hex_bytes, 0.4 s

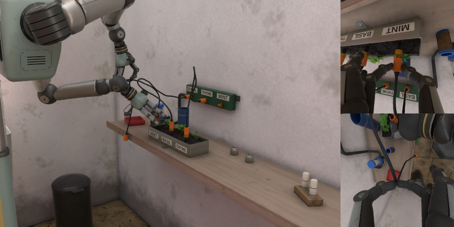R -196 263 1629, 22 96 16, -74 27 -62, 0, tips 0 -11 129, 23 78 145, 0 6 132, -23 78 145. L -61 408 1528, 73 67 16, -24 3 97, 12, tips 0 16 144, 23 -79 144, 0 -14 146, -23 -79 144. Base. Camera 1349, 0 25 97, 100 -1 0

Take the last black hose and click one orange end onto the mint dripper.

800800800800800800FFF80080080080080080080080080080080080082E808827800800800FF5800800800800800800800800800800800800800800800
